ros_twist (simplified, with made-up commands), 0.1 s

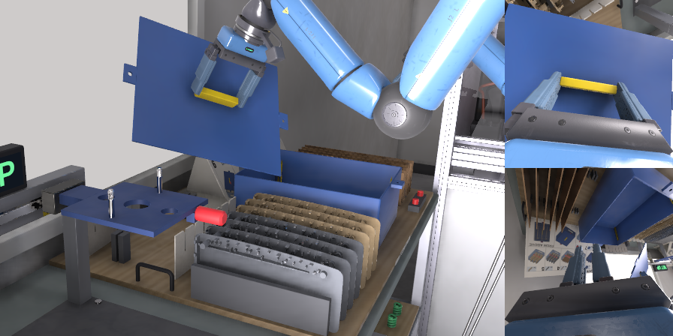R 543 -129 309, 32 58 -75, -88 48 0, 16. L 543 420 348, 37 25 -90, 14 94 32, 90. Base. Camera -372 1084 549, 74 -61 -30, -63 -78 3

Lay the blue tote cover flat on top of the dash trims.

right_twist: {linear: {x: 0.000, y: 0.000, z: 0.000}, angular: {x: 0.00, y: 0.00, z: 0.00}}
right_gripper: {position: 0.016}
left_twist: {linear: {x: -0.252, y: -0.035, z: -0.106}, angular: {x: 0.86, y: 0.99, z: -0.97}}
left_gripper: {position: 0.080}
cmd_vel: {linear: {x: 0.000, y: 0.000}, angular: {z: 0.00}}
